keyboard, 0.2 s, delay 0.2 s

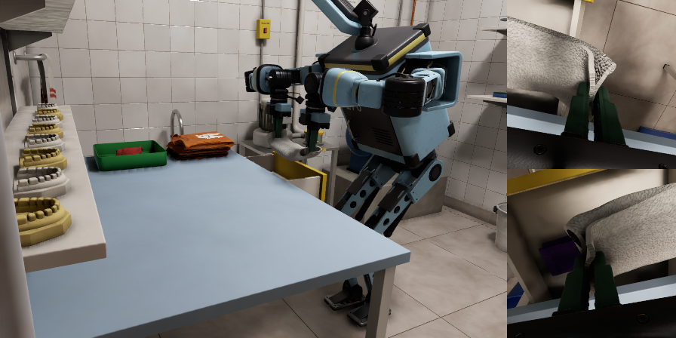R 99 284 1444, -1 100 -3, 44 -3 -90, 7. L 199 286 1246, -5 100 1, 44 3 -90, 7. Base. Camera 1129, 1 28 96, 100 -3 0

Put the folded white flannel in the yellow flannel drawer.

R> x1 B -6 -22 0.0
